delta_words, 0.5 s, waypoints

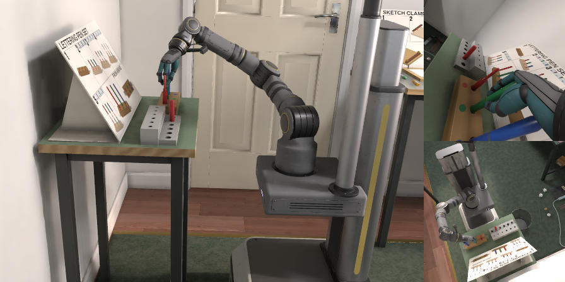R -134 387 1492, -13 97 -20, -50 -24 -84, 7, tips 12 29 104, 18 50 106, 3 47 105. Base. Camera 472, 1 37 93, 100 -4 0

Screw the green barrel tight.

R right 2 down 9 cw 36 close 7t501513496i499490496m501496498
